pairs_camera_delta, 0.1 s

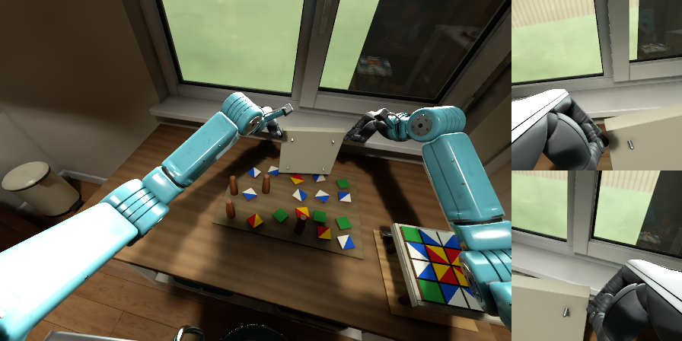R 276 -96 609, -51 41 76, 31 -73 61, 0, tips 21 44 80, 17 51 125, 6 43 74. L 72 -110 623, 53 48 70, 14 76 -63, 0, tips 21 -43 81, 18 -44 123, 6 -43 74. Base. Head 5 48. Camera 1381, 0 -67 -74

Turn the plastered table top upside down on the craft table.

R: position x=-11 y=-1 z=-2 rotation rx=+0.3 ry=-1.3 rz=-0.2 thumb thumb_x=+0 thumb_y=+0 thumb_z=+0 index index_x=+1 index_y=-3 index_z=-1 middle middle_x=-1 middle_y=+0 middle_z=+0 | L: position x=+10 y=+1 z=-5 rotation rx=+0.2 ry=+1.2 rz=+0.0 thumb thumb_x=+1 thumb_y=-2 thumb_z=+0 index index_x=+1 index_y=+5 index_z=-2 middle middle_x=+0 middle_y=+0 middle_z=+0 | base forward=+1 left=+9 turn_left=+0.4
